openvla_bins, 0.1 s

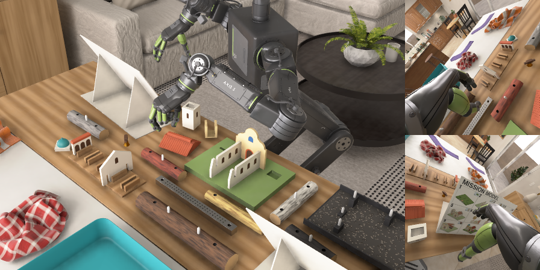R -108 -290 1777, -1 81 58, -96 16 -24, 96, tips 15 -12 123, 21 106 124, 4 106 125, -13 107 122, -28 104 102. L -113 -32 1480, -4 83 55, 93 -17 32, 34, tips 15 -22 124, 24 -71 125, 6 -71 125, -10 -41 66, -22 -39 60. Base. Camera 1789, 0 -82 -57

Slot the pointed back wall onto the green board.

127 128 129 128 128 128 255 128 128 128 128 128 128 128 128 128 128 128 128 128 128 128 126 129 129 128 131 130 90 128 128 128 128 128 128 128 128 128 128 128 128 128 128 128 128 128 128
